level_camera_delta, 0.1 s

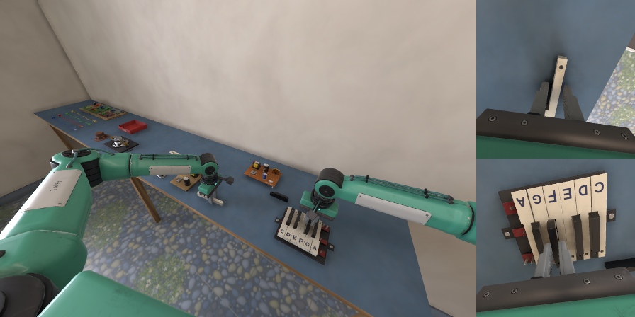R 274 559 336, 0 100 0, -86 -1 51, 11. L -118 604 477, 0 100 -1, -43 -1 -90, 24. Base. Camera 623, 0 61 79, 100 0 0

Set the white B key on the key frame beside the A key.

R500509499500500500489 L500503500500500500476 B500500500
